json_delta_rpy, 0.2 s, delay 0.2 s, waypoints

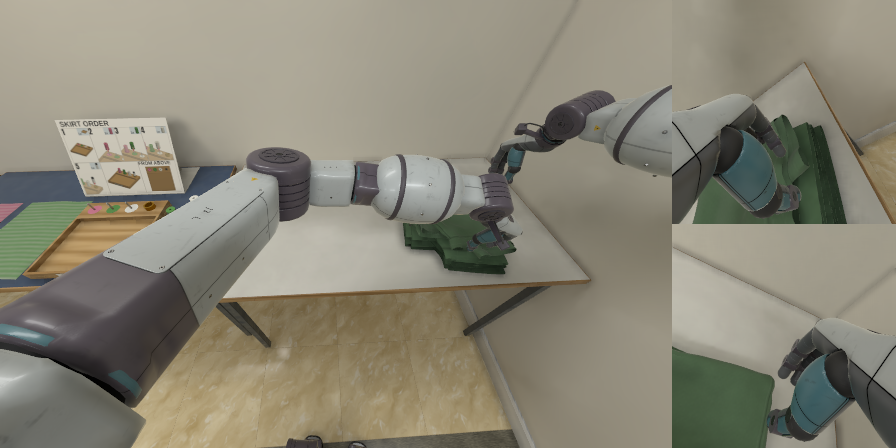R 836 -458 203, -15 1 -99, 99 -8 -15, 46, tips 22 24 153, 30 91 155, 6 91 154. L 631 -390 104, 13 4 -99, -30 95 0, 27, tips 21 -25 153, 22 -91 155, 8 -54 93. Base. Camera 192 8 661, 65 7 -76, 11 -99 0

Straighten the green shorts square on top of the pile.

{"right": {"position": {"x": -0.1, "y": -0.6, "z": 0.2}, "rotation": {"roll": 0.0, "pitch": 0.0, "yaw": 0.5}, "grip": 0.40, "thumb": {"thumb_x": 0.0, "thumb_y": -0.5, "thumb_z": 0.0}, "index": {"index_x": 0.0, "index_y": -0.1, "index_z": 0.0}, "middle": {"middle_x": 0.0, "middle_y": 0.8, "middle_z": 0.6}}, "left": {"position": {"x": -0.3, "y": -5.7, "z": -2.0}, "rotation": {"roll": -0.2, "pitch": -0.2, "yaw": 0.2}, "thumb": {"thumb_x": 0.1, "thumb_y": 0.1, "thumb_z": 0.0}, "index": {"index_x": -0.1, "index_y": 0.2, "index_z": -0.1}, "middle": {"middle_x": 0.0, "middle_y": 0.1, "middle_z": -0.4}}, "base": {"forward": -0.8, "left": 0.0, "turn_left": 0.0}}
